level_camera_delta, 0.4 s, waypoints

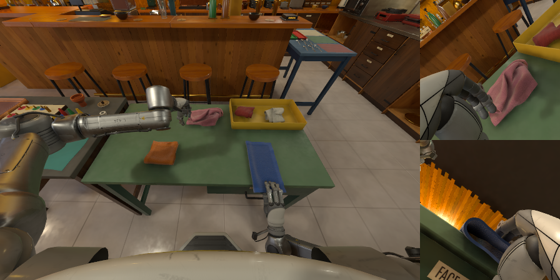R 258 640 242, 0 13 99, 0 -99 13, 61, tips 13 13 134, 25 91 135, 7 91 135, -12 91 131. L -122 466 527, 3 100 9, -26 10 -96, 42, tips 14 -22 134, 25 -80 135, 7 -80 135, -11 -80 131. Base. Head 0 50. Camera 1414, 0 77 64, 100 0 0

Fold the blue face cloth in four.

R499500499501500500494t500504500i500496500m500497500r501494500 L501500500500500500501t500500500 B500500500
